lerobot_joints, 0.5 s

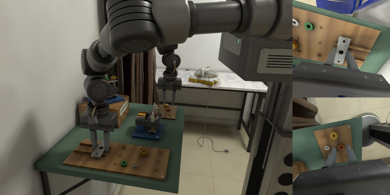R joints 91 19 -123 131 -64 -19 110, 343 -168 54, 0 0 -100, -100 4 0, 31. L joints 89 20 -119 80 -61 4 55, 572 212 31, 0 0 -100, 99 -10 0, 32. Torso joints 805. Base. Camera 365 804 435, 9 -93 -35, -99 -10 2
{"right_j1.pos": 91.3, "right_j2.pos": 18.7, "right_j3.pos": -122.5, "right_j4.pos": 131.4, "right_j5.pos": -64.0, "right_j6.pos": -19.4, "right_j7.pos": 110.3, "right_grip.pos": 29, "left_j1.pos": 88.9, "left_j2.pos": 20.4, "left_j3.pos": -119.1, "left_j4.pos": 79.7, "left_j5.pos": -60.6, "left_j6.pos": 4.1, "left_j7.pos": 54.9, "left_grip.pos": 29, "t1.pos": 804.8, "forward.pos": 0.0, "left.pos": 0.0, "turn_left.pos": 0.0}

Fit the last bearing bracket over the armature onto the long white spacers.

{"right_j1.pos": 91.1, "right_j2.pos": 18.7, "right_j3.pos": -122.7, "right_j4.pos": 131.3, "right_j5.pos": -63.9, "right_j6.pos": -19.7, "right_j7.pos": 110.1, "right_grip.pos": 29, "left_j1.pos": 92.5, "left_j2.pos": 20.8, "left_j3.pos": -119.0, "left_j4.pos": 84.6, "left_j5.pos": -62.1, "left_j6.pos": 4.8, "left_j7.pos": 58.6, "left_grip.pos": 20, "t1.pos": 806.7, "forward.pos": 0.0, "left.pos": 0.0, "turn_left.pos": 0.0}
